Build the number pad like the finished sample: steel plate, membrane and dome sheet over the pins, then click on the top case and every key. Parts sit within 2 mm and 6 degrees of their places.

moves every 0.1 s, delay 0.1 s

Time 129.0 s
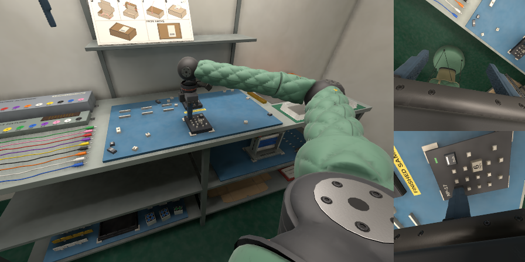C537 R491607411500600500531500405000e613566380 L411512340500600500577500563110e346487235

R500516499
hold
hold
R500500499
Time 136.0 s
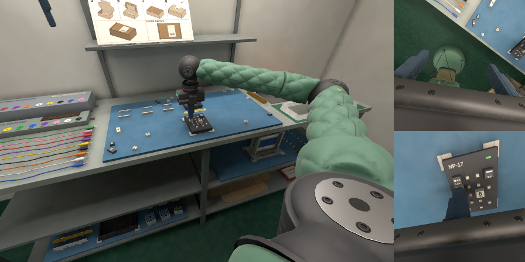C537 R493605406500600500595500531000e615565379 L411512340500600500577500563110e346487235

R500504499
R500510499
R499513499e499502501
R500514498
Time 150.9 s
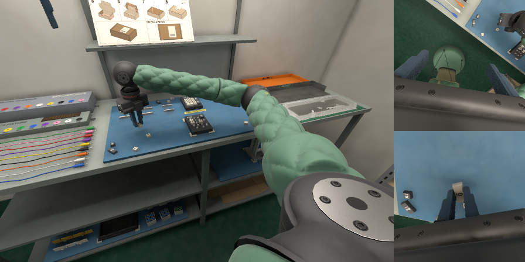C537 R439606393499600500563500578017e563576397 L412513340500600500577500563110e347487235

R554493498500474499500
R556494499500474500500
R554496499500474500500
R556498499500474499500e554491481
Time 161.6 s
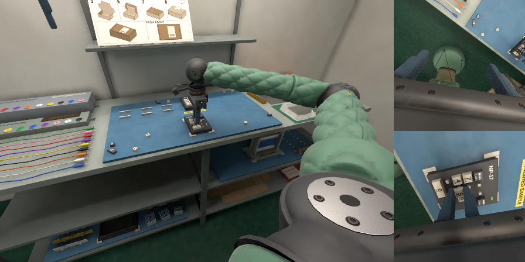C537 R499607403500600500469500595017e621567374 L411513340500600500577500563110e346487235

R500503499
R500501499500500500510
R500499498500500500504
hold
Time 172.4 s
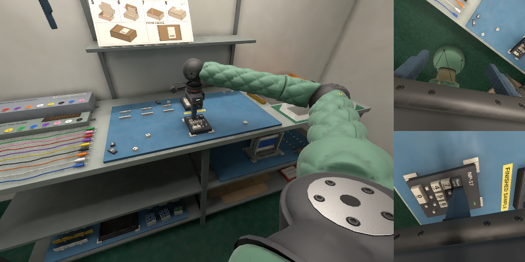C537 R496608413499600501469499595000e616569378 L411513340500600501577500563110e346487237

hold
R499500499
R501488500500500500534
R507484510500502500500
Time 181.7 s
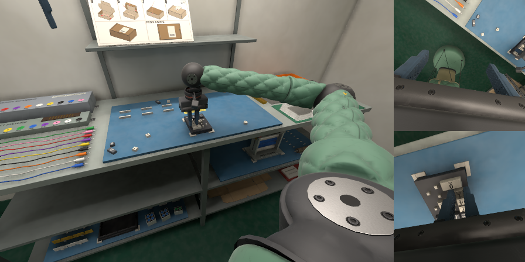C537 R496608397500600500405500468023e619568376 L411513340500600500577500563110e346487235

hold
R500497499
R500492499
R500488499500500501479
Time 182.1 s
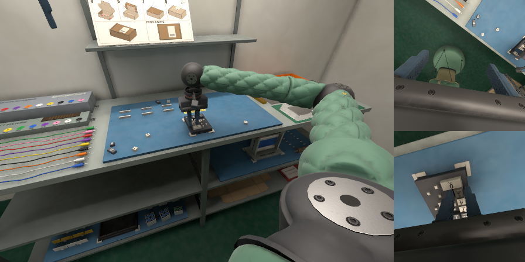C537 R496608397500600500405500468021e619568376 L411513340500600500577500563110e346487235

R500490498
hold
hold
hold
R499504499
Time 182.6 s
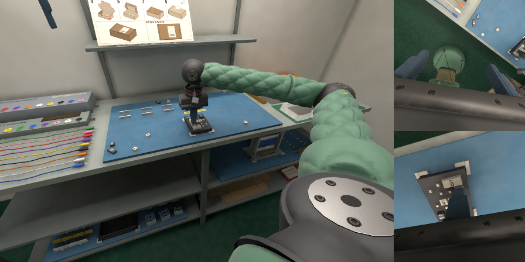C537 R496606397500600500405499468000e619567376 L411513340500600500577500563110e346487235

R500510499
R500513499
R500514499
R500515499500500499500
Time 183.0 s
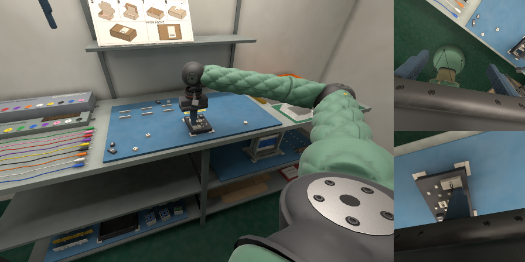C537 R496608398499600500405499468000e619568376 L411513340500600500577500563110e346487236

hold
hold
hold
R500500499
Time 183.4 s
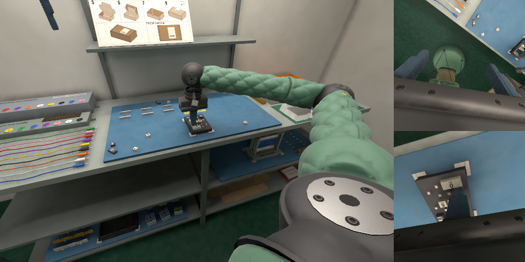C537 R496608398500600500405500468000e619568377 L411513341500600500577500563110e346488237

R498487498500499500534
R489483492500495500500e486497509
R477485483501489500500e476500515
R464489476501484500500
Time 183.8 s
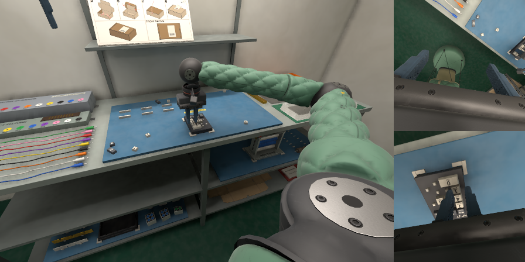C537 R493604395500600499407500464032e617567376 L411513340500600500577500563110e346487235

R456493472500480500500
R453496471500478500500
R453499471500478500500
R452501470500477500500
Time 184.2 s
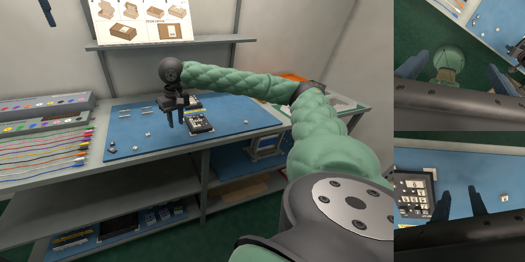C537 R478602387500600500418500443034e602570386 L411512340500600500577500563110e346487235

R452504470500477500500
R452507470500477500500e446510516
R452509470500478501500
R457510473500480501500
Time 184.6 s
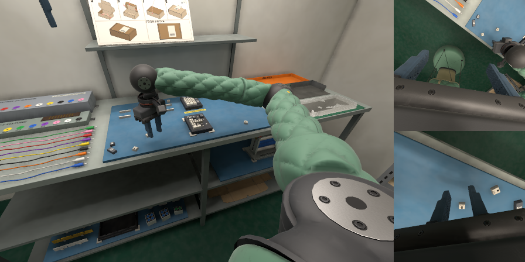C537 R458604375501600500441500419034e580574393 L412512340500600500577500563110e346487235

R462512476500482500500
R470510482500486500500
R480509487500491500500
R490505492500495501500
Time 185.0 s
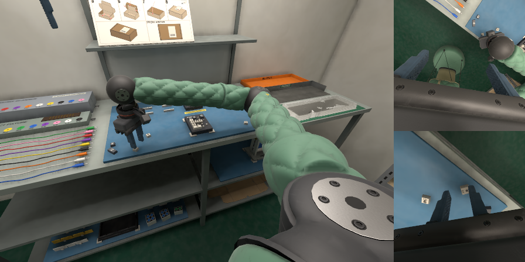C537 R442610365500600500465500406034e562578397 L412513340500600500577500563110e347487235

hold
hold
hold
R499506499
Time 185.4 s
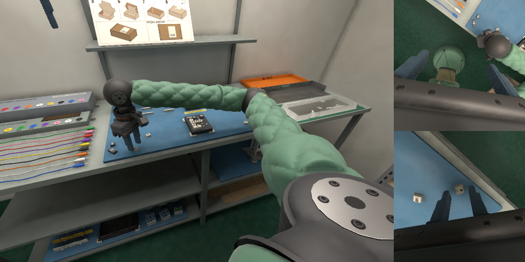C537 R440611364500600500467500405034e559580397 L412513340500600500577500563110e347487236

R499511499
R500510499
R500504499500499500478
hold
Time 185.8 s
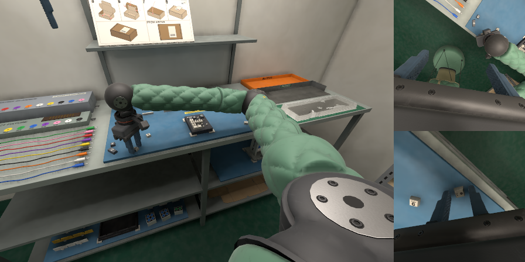C537 R440615364500600500467500405034e560581396 L412513340500600500577500563110e347487235

hold
hold
R500497499
R500492499500500500495
R501487499500502500500
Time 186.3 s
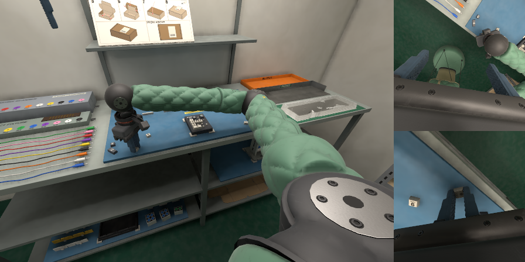C537 R440615364500600500468500405017e560581396 L412513340500600500577500563110e347487236

R509485503500511500500
R520487508500522500500
R532488514500533500500
R540488517500541499500e542490494
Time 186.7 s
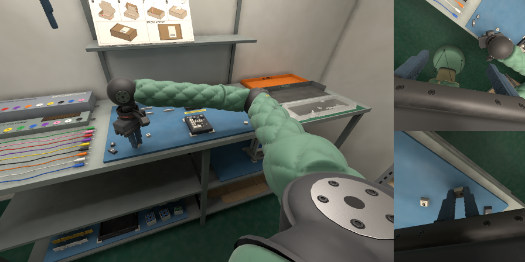C537 R444610366500600500454500411017e564579396 L412513340500600500577500563110e347487236

R543487519500545499500
R543487519500546499500
R541489519500545500500
R541491519500545500500
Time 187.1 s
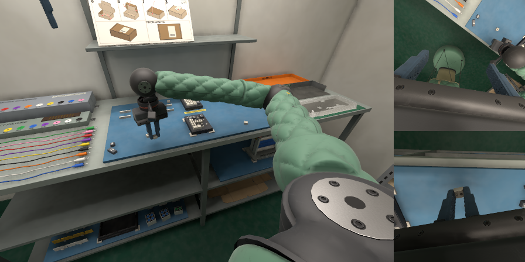C537 R460606374500600500412500453017e582575393 L412513340500600500577500563110e346487235

R542493519500545499500
R542495518500545499500
R542496519501545499500
R541498519501545500500e541489480
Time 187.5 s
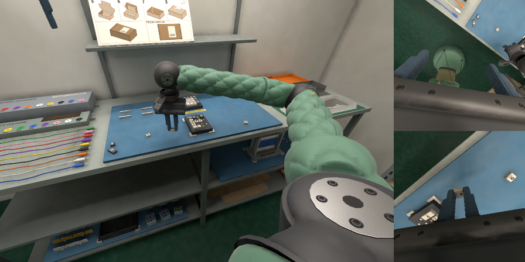C537 R477603382500600500401500515017e601572386 L412513340500600500577500563110e346487235

R541500518500545500500
R542501519500546500500
R539501517500542500500
R535501515500537500500
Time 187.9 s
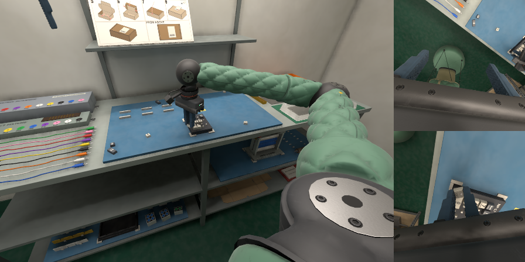C537 R494604390500600500430500571017e618567376 L411513340500600500577500563110e346487235

R526501511500528500500
R517501507500520499500
R509501503500510499500
hold
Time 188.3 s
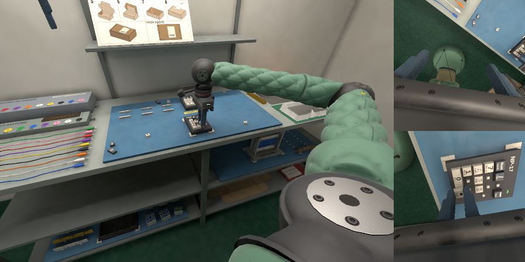C537 R505605395500600500466500594017e628564369 L411513340500600500577500563110e345487235

hold
hold
R500501499
R500504499
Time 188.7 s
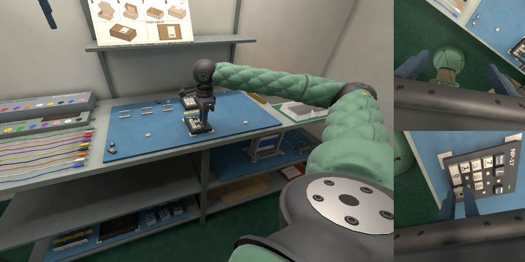C537 R506605396500600500468500595017e629564369 L411513340500600500577500563110e346487235

R500506499
R500505499
R500503498
R500501498500501500510
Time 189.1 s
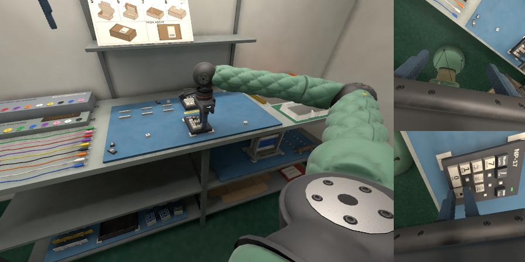C537 R506608396500600500468500595017e629565369 L411513340500600500577500563110e346487235

R500499499500501500504
hold
hold
hold
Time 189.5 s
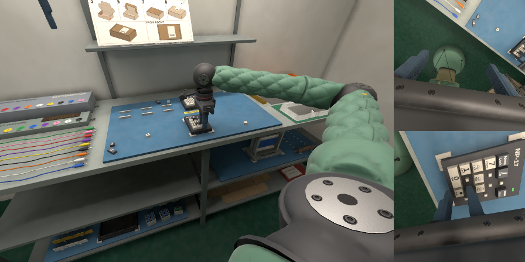C537 R506608396500600500469500595021e629565369 L411513340500600500577500563110e346487235

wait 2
R500493498
R500488498501500500479
R500489499
hold
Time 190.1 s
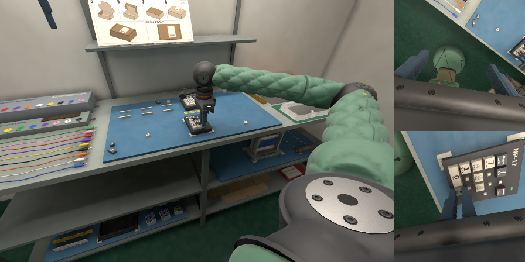C537 R506606396500600500469500595000e629564369 L411513340500600500577500563110e346487235

hold
R500499498
R500504498
R500509499
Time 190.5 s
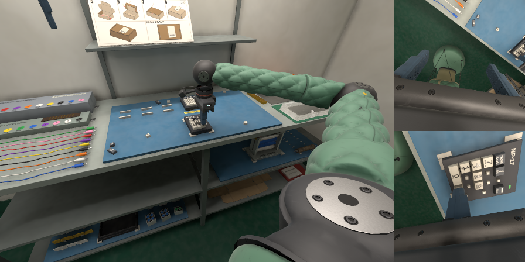C537 R506606396500600500469500595000e629564369 L411513340500600500577500563110e346487235

R500514499
R500514499
R500514499
hold
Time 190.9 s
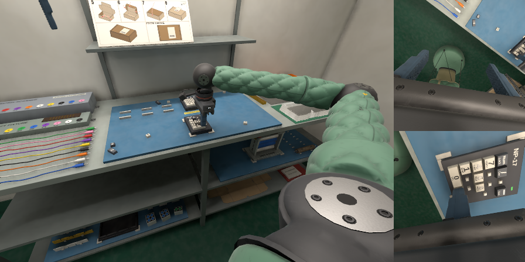C537 R506608397500600501469499595000e629565369 L411513340500600501577500563110e345487236

hold
hold
R500500499499500500500
R498487500499500500534
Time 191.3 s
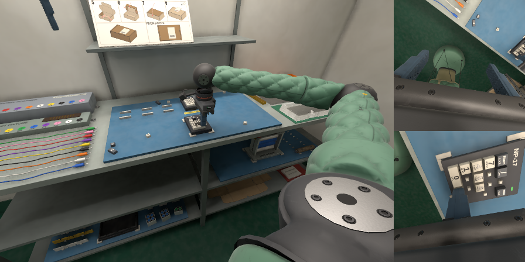C537 R506608397500600501469499595000e629565370 L411513341500600500577500563110e346488237

R492483509
R485485519501501500500e479502516
R477491529501502500500
R472493538500503500500
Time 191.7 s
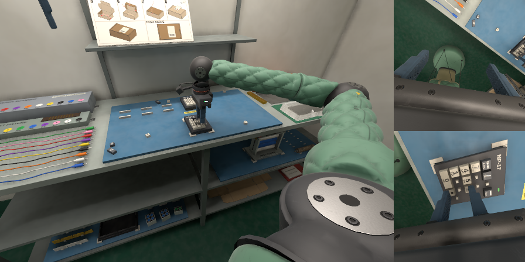C537 R502604401500600500470500595034e625565371 L411513340500600500577500563110e346487235

R469495543500503500500
R469497544501503500500
R469502543501503500500
R469507543501503500500e458509521
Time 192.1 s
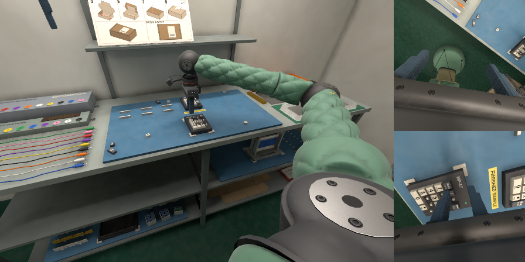C537 R490603419500600500474500596034e611569381 L411513340500600500577500563110e346487235

R470510542501503500500e458509519
R469510543501503500500e457509518
R470510542501503500500e455509517
R469509543501503500500e453508516
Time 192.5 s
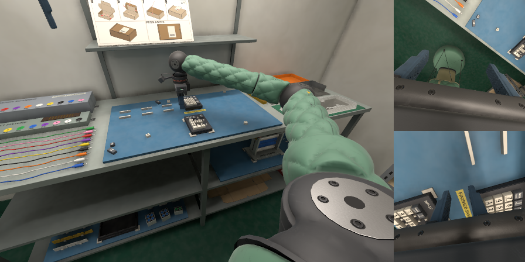C537 R478607437500600499478501598034e595572388 L411513340500600500577500563110e346487235

R469505544501504500500e451505515
R470501542
R472499540501503500500
R475501535501503500500
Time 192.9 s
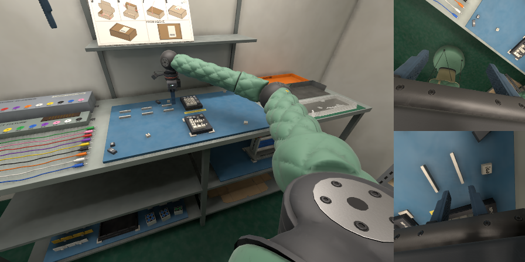C537 R466609454500600499482501598034e578573394 L412513340500600500577500563110e346487235

R480502527
R487502518
R494500509
hold
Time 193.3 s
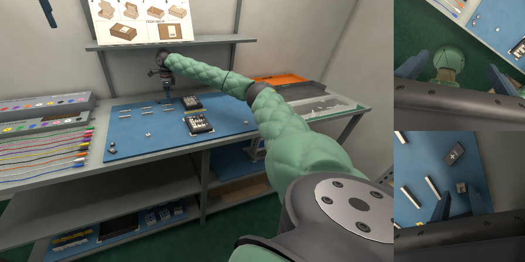C537 R459611465500600500484501599034e565574396 L412513339500600500577500563110e347487235

hold
hold
R500505498
R500511498500499500500
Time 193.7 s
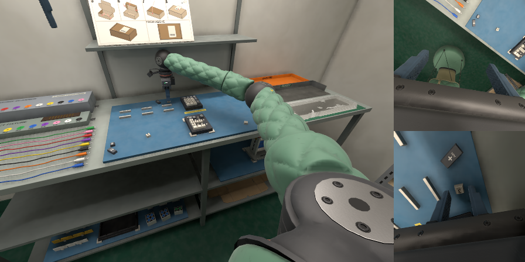C537 R459611465500600500484500599034e564574397 L412513339500600500577500563110e346487235

R500510499
R500503499500500500478
hold
R500499498
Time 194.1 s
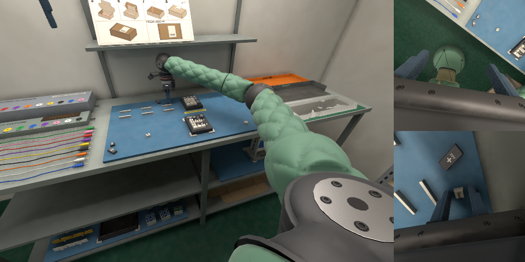C537 R459615465500600500484500599028e564575396 L412513339500600500577500563110e346487235

hold
R500498499
R500493499500500500495
R501487497500498501500
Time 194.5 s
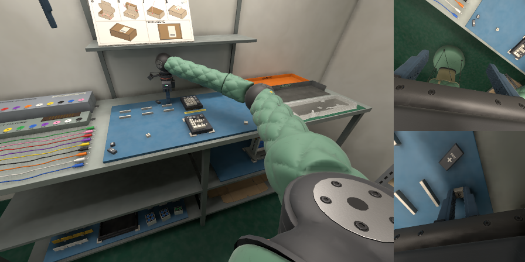C537 R459615465500600500484500599017e564575396 L412513339500600500577500563110e346487235

R506484486500491501500
R513486473500483500500e518497497
R521490460500474500500e531498494
R526493452500468500500e537498492
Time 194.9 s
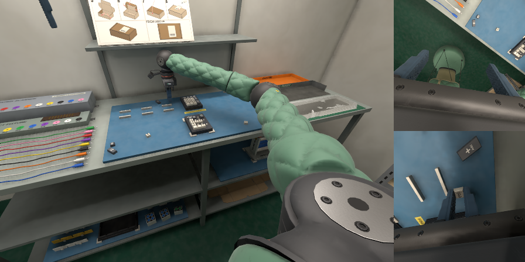C537 R462610458500600500468500595017e569574395 L412513339500600500577500563110e346487235

R529497449500464500500
R530496448499463499500
R531487450499464499500
R533477449499463500500
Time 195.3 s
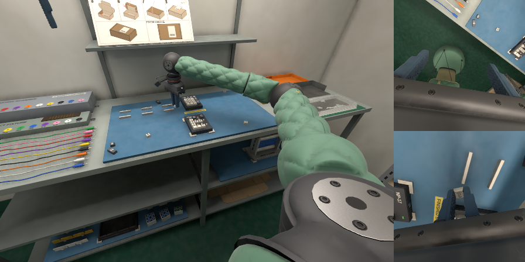C537 R474609438500600501426500568017e587573391 L412513340500600500577500563110e346487235

R534480451499464500500
R536489451499463500500e541491482
R538498452499464500500
R538501455499465500500
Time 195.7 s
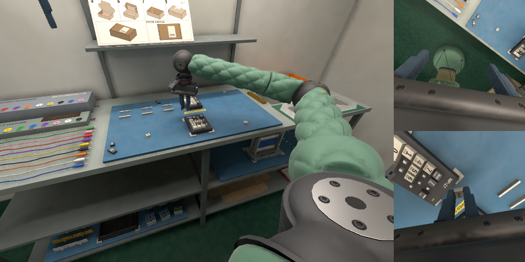C537 R488603419500600501403500523017e605569384 L412513340500600500577500563110e346487235

R536502459500467500500
R532502464500470500500
R526502472499477499500
R518501481499484499500
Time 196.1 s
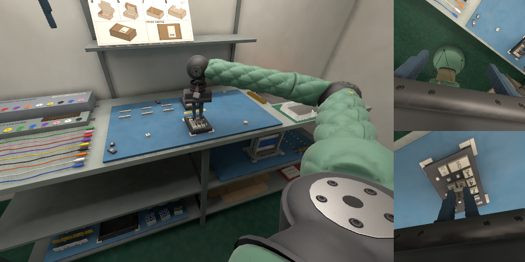C537 R501604403499600501402500479017e622565374 L411513340500600500577500563110e346487235

R509500490500492500500
R503499496500497500500
hold
hold
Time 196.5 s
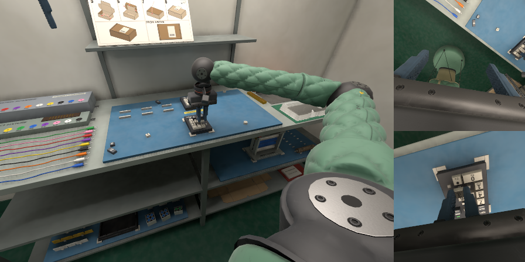C537 R505605400500600500405500469017e627564370 L411513340500600500577500563110e346487235

R500502499
R500505499
R500507499
R500506499
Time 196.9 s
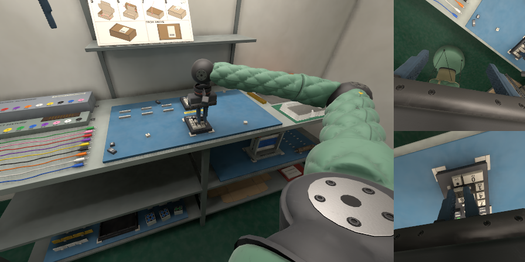C537 R505607400500600500405500469017e627565370 L411513340500600500577500563110e346487235

hold
R499500498500500500510
R499499498500500500504
hold
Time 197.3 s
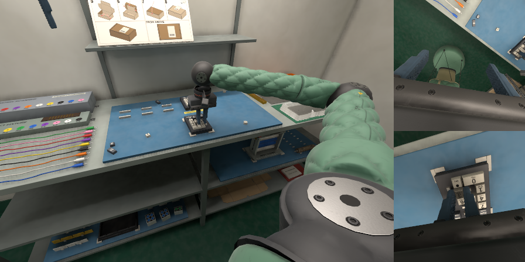C537 R505608400500600500405500469021e627565370 L411513340500600500577500563110e346487235

hold
R500497499
R500493499
R500488499501500500479
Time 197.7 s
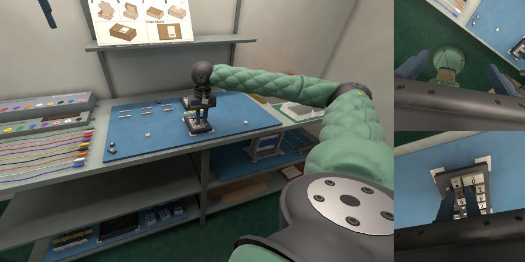C537 R505608400500600500405500469021e627565370 L411513340500600500577500563110e346487235

R500490499
hold
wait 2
R500504499
R500509499
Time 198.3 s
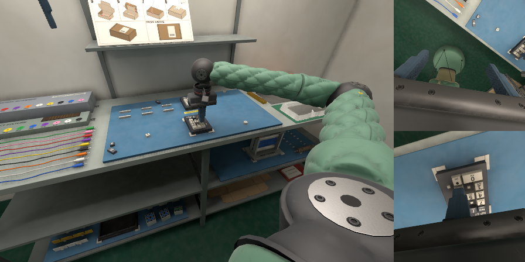C537 R505606400500600500405500469000e627565370 L411513340500600500577500563110e346487235

R500514498
R500515498
R500515498
R500515499
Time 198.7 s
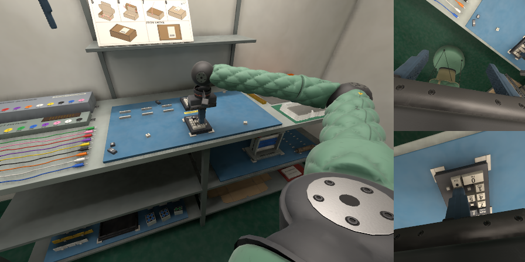C537 R505608401500600501405500469000e627565371 L411513340500600500577500563110e346487236

hold
hold
R500500498
R498488498499501500534
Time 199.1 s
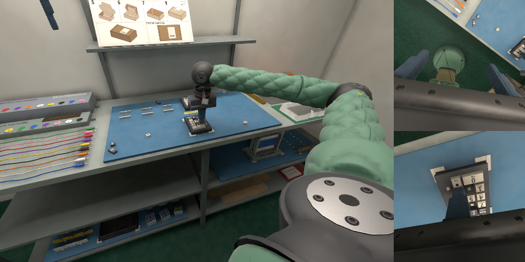C537 R505608402500600501405500469000e627565372 L411513341500600500577500563110e346488237

R487484494500505500500e485500511
R473485488500510500500e473503519
R458489483500516500500e462508526
R449494482500520500500e452510530
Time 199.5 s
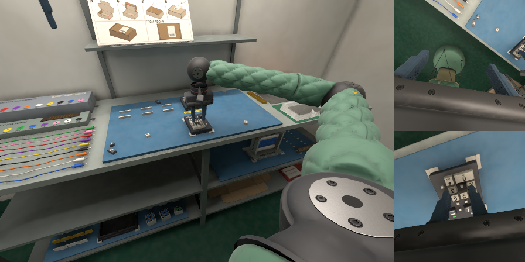C537 R499604399500600500403500476034e622565373 L411513340500600500577500563110e345487235

R444496481500522500500
R444497481500522500500
R443497481500522500500
R444498481501522500500
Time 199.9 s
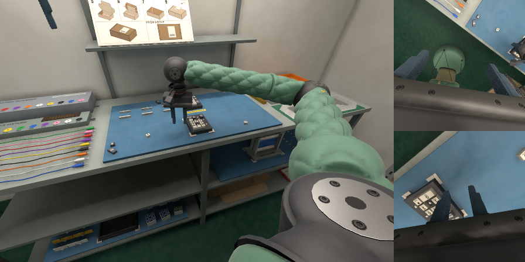C537 R478603392500600500400500505034e602569385 L411513340500600500577500563110e346487235

R445500481501522500500
R445503480500522500500e440509517
R444506480500522501500
R445507481500522501500
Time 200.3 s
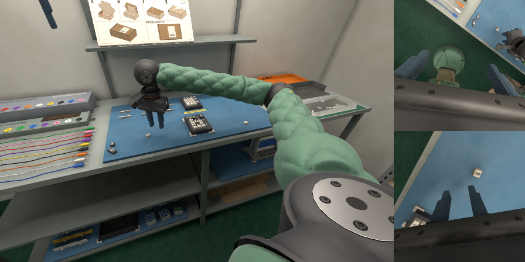C537 R455603384501600500407501536034e578573394 L412513340500600500577500563110e346487235

R445507481500522500500
R446508481500522500500
R447508482500521500500
R454508484500518500500e450509500
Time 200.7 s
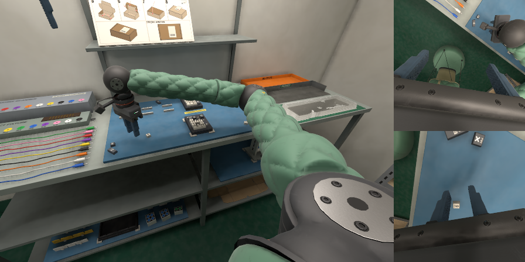C537 R436606378500600500420501559034e554577397 L412513340500600500577500563110e347487235

R465508487501514501500e462506499
R477507491501509501500
R489504495500505501500
R496500498500502500500
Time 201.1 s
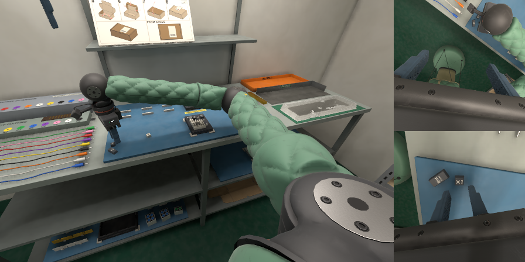C537 R418611372500600500437500577034e539579398 L412513340500600500577500563110e347487236

hold
hold
R500500498500500500496
R499502498500501500500
